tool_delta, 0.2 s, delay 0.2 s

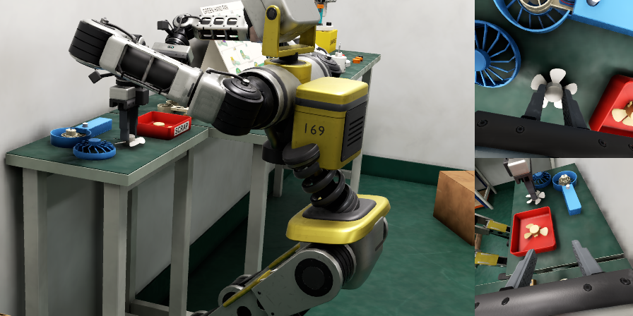R -189 391 2004, -26 64 -72, -94 -1 33, 60. L -233 469 1728, 1 100 0, 33 0 94, 28. Base. Camera 1300, 2 29 96, 100 -6 0

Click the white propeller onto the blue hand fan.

R500500500 L531488459500500500472
